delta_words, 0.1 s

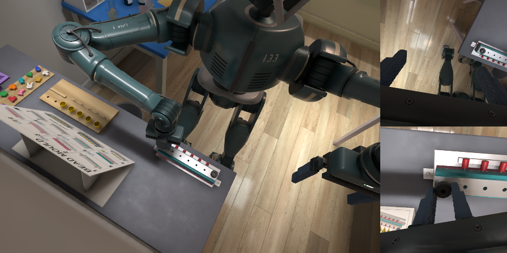R -1 700 315, 0 100 -1, 98 0 -20, 24. L 336 414 108, 1 100 0, -94 1 35, 110. Base. Camera 773, 11 86 49, 99 -13 0

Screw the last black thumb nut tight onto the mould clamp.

R right 3 away 1 cw 27 close 6 L right 1 B500500500
